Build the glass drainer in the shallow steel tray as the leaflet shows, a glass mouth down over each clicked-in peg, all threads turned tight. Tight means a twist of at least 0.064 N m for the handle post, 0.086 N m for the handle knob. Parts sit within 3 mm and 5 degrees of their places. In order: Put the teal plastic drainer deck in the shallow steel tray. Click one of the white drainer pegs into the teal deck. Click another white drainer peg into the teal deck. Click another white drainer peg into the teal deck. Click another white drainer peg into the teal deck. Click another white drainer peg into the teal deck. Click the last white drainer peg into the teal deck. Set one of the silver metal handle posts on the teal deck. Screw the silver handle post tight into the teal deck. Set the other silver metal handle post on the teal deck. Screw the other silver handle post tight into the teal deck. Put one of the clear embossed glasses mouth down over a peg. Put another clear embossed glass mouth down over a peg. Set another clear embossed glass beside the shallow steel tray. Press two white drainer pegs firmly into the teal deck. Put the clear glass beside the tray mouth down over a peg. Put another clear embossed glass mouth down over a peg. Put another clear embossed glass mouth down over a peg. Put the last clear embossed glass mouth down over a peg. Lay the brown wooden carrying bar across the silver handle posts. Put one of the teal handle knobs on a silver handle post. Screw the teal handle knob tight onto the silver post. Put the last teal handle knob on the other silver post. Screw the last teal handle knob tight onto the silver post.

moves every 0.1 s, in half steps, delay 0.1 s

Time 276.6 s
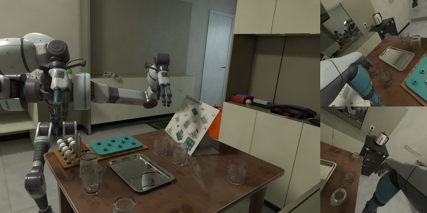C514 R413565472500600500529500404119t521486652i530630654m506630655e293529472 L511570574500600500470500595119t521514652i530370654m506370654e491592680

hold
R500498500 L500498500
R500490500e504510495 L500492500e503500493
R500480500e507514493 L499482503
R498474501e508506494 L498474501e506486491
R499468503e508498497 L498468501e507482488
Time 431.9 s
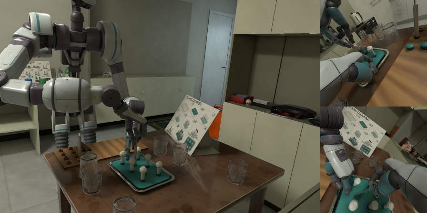C514 R482605504501600500595499530000t511549653i534565654m509555586e347545472 L473633536499600494487506599000t545405617i540364650m508450580e446603673

Ri497496499
Rt509505499i497497498 Li500507502
Rt510505499i497496498
Rt510506498i496496497m500500501
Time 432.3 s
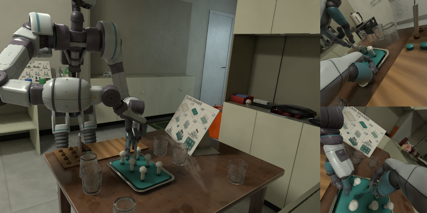C514 R482604504501600500595499530000t513547653i532568655m509555587e347545472 L473633536499600494487506599000t545405617i540364650m508450580e446603673

Rt510506497i496495497
Rt510507497i496494497
R501500497t510508497i497493497 Li499508503
hold
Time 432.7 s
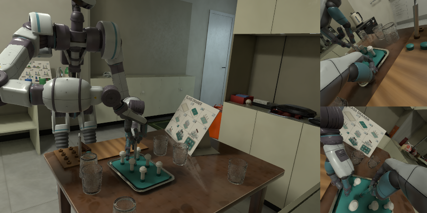C514 R482605504501600500595499530000t519544653i526571654m508555588e347545472 L473633536499600494487506599000t545405617i540364650m508450580e446603673

Rt504499500i498501500
Rt502496500i498504500
Rt502495500i499505500
Rt497497500i502503500
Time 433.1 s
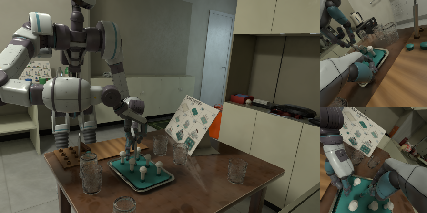C514 R482604504502600500595499530003t522541653i524575654m509555588e347545472 L473633536499600494488505599000t545405617i540364650m508450580e446603673

Rt492500500i508500500
Rt487505500i511495500 Li500508502
Rt488508500i511493500
Rt494508500i506493500
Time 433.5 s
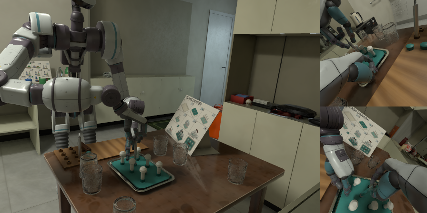C514 R482604504501600500595499530000t510544653i535572655m509555588e347545472 L473633536499600494487505599000t545405617i540364649m508450580e446603673

Rt502508499i500492498
Rt507509499i495491498 Li499509503
Rt508509499i494491498
Rt508505500i496496499
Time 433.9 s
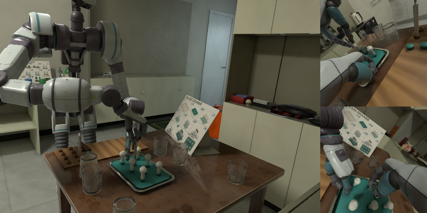C514 R482604504501600500595499530000t511550653i534565654m509555588e347545472 L473633535499600494487505599000t545405617i540364649m508450580e446603673

Rt509504499
Rt510504499i498497498 Li499509504
Rt510505498i497496497
Rt510506498i496495497
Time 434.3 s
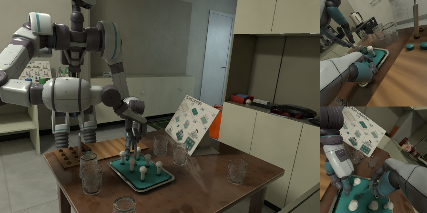C514 R482604504501600500595499530000t514547653i532568655m509555588e347545472 L473633536499600494487506599000t545405617i540364650m508450580e446603673

Rt510506497i495494497
Rt510507497i495494497
Rt510508497
Ri499492498
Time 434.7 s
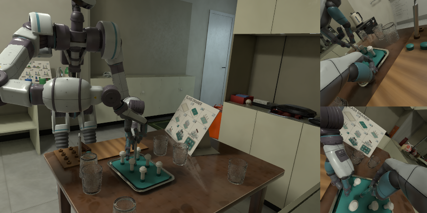C514 R482604504501600500595499530000t519544653i525571654m509555588e347545472 L473633536499600494488506599000t545405617i540364650m508450580e446603673

Rt503498500i499502500
Rt502495500i500505500 Li500509502
Rt499495500i501504500
Rt494498500i506501500
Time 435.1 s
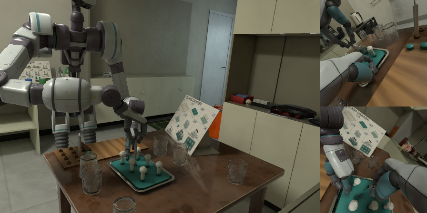C514 R482604504501600500595499530004t522540653i524576655m509555588e347545472 L473633535499600494487505599000t545405617i540364649m508450580e446603673

Rt489503500i510497500
Rt487507500i511494500
Rt491508500i507493500 Li499510504
Rt499508500i502493499
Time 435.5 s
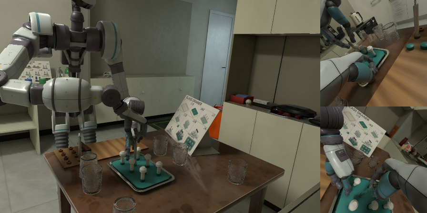C514 R482604504501600500595499530000t509545653i536571655m509555588e347545472 L473633535499600494487505599000t545405617i540364649m508450580e445603673

Rt506509499i497491498
Rt509509499i495491498 Li499509503
Rt508505500i496495499
Rt508504499
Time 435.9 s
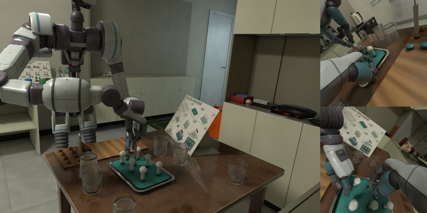C514 R482604504502600500595499530000t511549653i534566655m509555588e347545472 L473633535499600494487506599000t545405617i540364650m508450580e445603673

Rt509504499i497496498
R501504497t509505498i496496497
Rt510506498i496496497
Rt511506498i496495497
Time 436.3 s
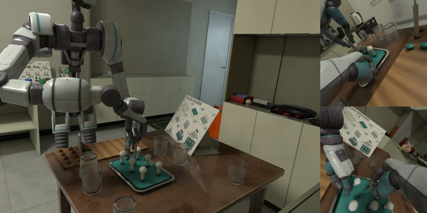C514 R482604504501600500595499530000t514547653i530569654m509555588e347545472 L473633535499600494487506599000t545405617i540364650m508450580e446603673

R501502497i496494497
Rt511508497
hold
Rt504498500i498501500
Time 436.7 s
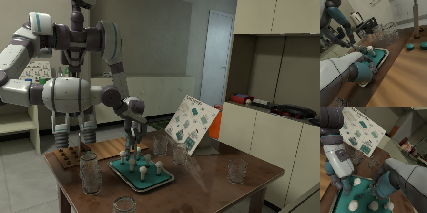C514 R482605504501600500595499530000t521545653i525572654m509555588e347545472 L473633535499600494487506599000t545405617i540364650m508450580e446603673

Rt502495500i499504500
Rt501495500i499504500
Rt496497500i503502500
Rt491501500i509499500
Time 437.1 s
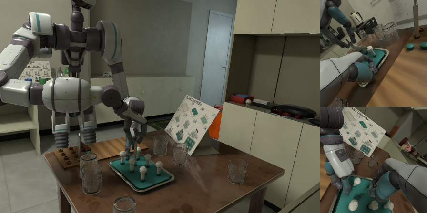C514 R482605504501600500595499530005t522540653i525576655m509555588e347545472 L473633535499600494487506599000t545405617i540364650m508450580e446603673

Rt487506500i512495500
Rt489508500i511493500
Rt495508499i504493499
Rt503509499i498492498
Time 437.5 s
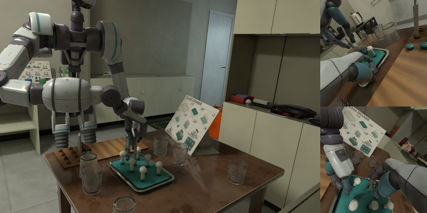C514 R482605504501600500595499530000t508547653i538569655m509555588e347545472 L473633535499600494487506599000t545405617i540364650m508450580e446603673

Rt508509499i494491498
Rt509505500i495494499
Rt508504500
Rt509504499i498496498
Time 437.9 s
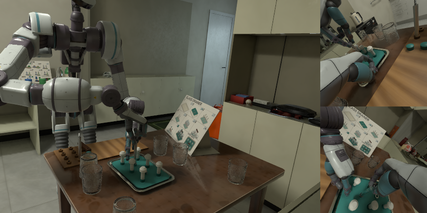C514 R482604504502600500595499530000t512549653i533566655m509555588e347545472 L473633535499600494487505599000t545405617i540364650m508450580e446603673

Ri497496498
Rt509505498i496496497
Rt510506498i495495497
Rt511506497i496494497
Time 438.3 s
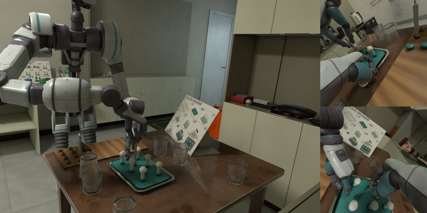C514 R482605504501600500595499530000t514546653i529569654m509555588e347545472 L473633535499600494487506599000t545405617i540364649m508450580e446603673

Rt511507497i496493497
hold
Rt504499500i498501500
Rt503497500i500503500
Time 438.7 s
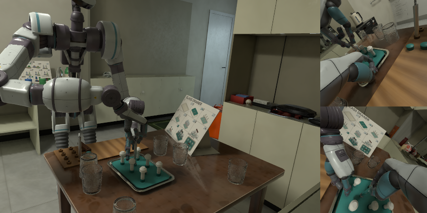C514 R482605504502600500595499530000t521544653i524572655m509555588e347545472 L473633535499600494487506599000t545405617i540364649m508450580e446603673

Rt502495500i500505500 Li499509504
Rt499496500i502503500
Rt492499500i506500500
Rt488504500i511496500 Li500508503
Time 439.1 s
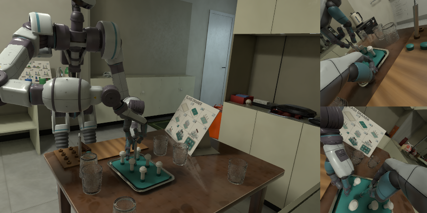C514 R482604504501600500595499530006t520539653i527576655m509555588e347545472 L473633535499600494487506599000t545405617i540364650m508450580e446603673

Rt487508500i511493500
Rt493508500i507493500 Li500507502
Rt500509500i500492499
Rt507509499i496491498
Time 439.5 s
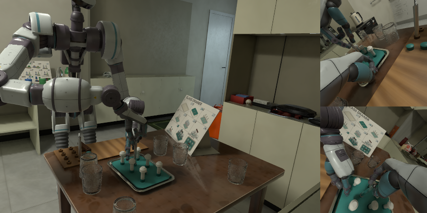C514 R482605504501600500595499530000t509548653i537568655m509555588e347545472 L473633536499600494487505599000t545405617i540364650m508450580e446603673

Rt509509499i495491497 Li499508502
Rt509505499i497496498 Li499509502
Rt508504499i497496498
Rt509504499i497496498
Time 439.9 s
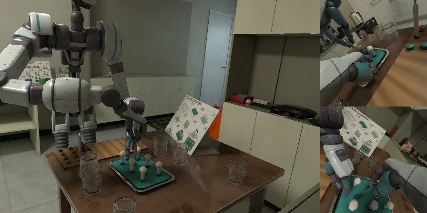C514 R482605504501600500595499530000t512549653i534566654m509555588e347545472 L473633535499600494487505599000t545405617i540364649m508450580e446603673

Rt509505499i496496498
Rt510505498i495495498 Li499510504
Rt510506497i495495497
Rt511507497i496494497
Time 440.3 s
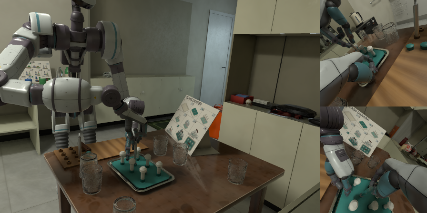C514 R482605504501600500595499530000t515545653i528570655m509555588e347545472 L473633535499600494487505599000t545405617i540364649m508450580e446603673

Rt510508497i497493497
hold
Rt504498500i499502500
Rt502495500i499505500
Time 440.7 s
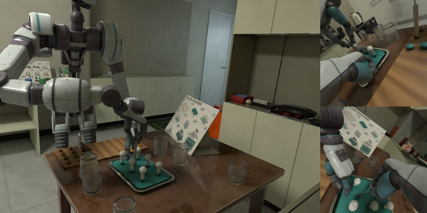C514 R482605504502600500595499530000t522544653i524572655m509555588e347545472 L473633535499600494487505599000t545405617i540364650m508450580e446603673

Rt500495500i500504500
Rt495498500i504502500
Rt490502500i510498500
R502504499t487507500i512494500
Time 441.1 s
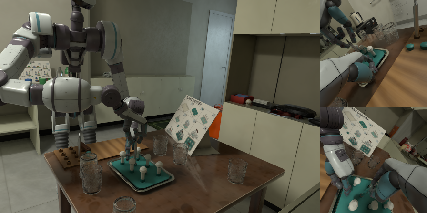C514 R482605504501600500595499530004t518540653i529576655m509555588e347545472 L473633535499600494487505599000t545405617i540364650m508450580e446603673

Rt490508500i509493500
Rt497508500i503493499
Rt504509499i497492498
Rt508509499i495490498
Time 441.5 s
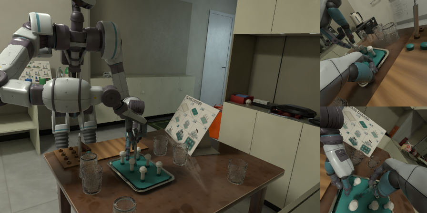C514 R482605504501600500595499530000t510549653i536567654m509555588e347545472 L473633535499600494487506599000t545405617i540364650m508450580e446603673

Rt509505500i496494499
Ri497496499
Rt509504499
Rt509505498i496496497
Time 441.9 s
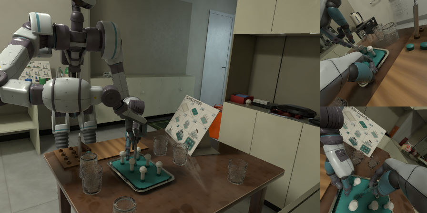C514 R482605504502600500595499530000t512548654i533566655m509555588e347545472 L473633535499600494487506599000t545405617i540364650m508450580e446603673

Rt510505498i496496497
Rt510506497i495495497
Rt511507497i496494497
Rt511508497i497493497
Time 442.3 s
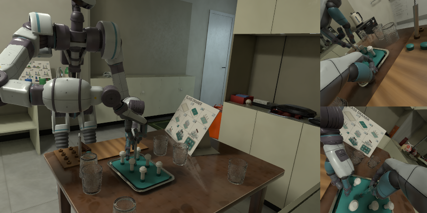C514 R482605504501600500595499530000t516545653i527570654m509555588e347545472 L473633535499600494487506599000t545405617i540364650m508450580e446603673

hold
Rt504499500i498501500
Rt503496500i499504500
Rt501495500i499505500
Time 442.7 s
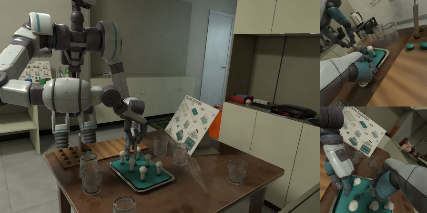C514 R482605504502600500595499530001t522542653i524573655m509555588e347545472 L473633535499600494487505599000t545405617i540364650m508450580e446603673

Rt497497500i502503500
Rt491500500i507500500
Rt488505500i512495500
Rt488508500i511493500
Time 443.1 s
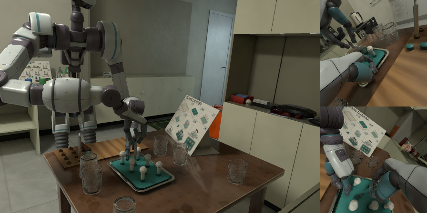C514 R482605504501600500595499530003t514541653i531575655m509555588e347545472 L473633535499600494487505599000t545405617i540364650m508450580e446603673

Rt494508500i506493500
Rt502509499i499492498
Rt507509499i495491498
Rt509508499i495491498
